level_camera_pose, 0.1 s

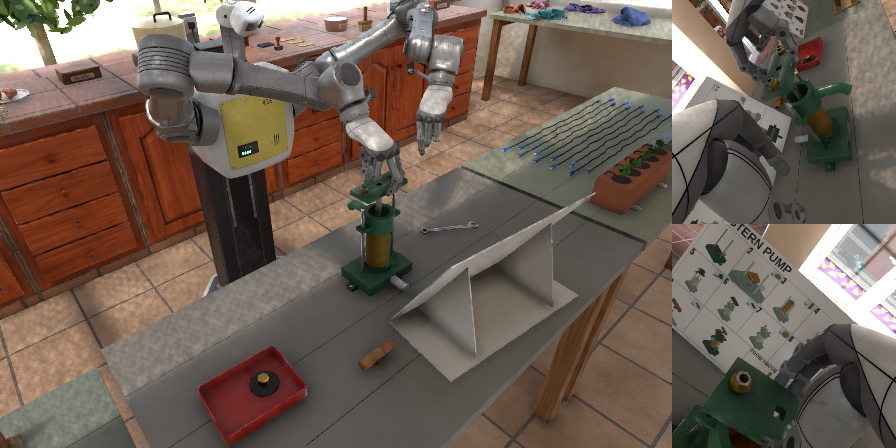R 84 501 881, -1 100 -1, 66 0 -75, 52, tips 13 16 134, 26 84 135, 7 84 135, -11 47 60. L 212 500 1065, 0 100 0, 34 1 94, 17, tips 15 -27 134, 16 -74 135, 7 -47 80, -11 -44 71. Base. Camera 765, -2 57 82, 100 3 0
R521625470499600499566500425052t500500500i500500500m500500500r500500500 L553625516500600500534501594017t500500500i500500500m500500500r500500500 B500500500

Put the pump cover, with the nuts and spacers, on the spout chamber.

R521626470500600499565499424037t503536490i498481496m499481494r500499500 Lm500501500r500500499
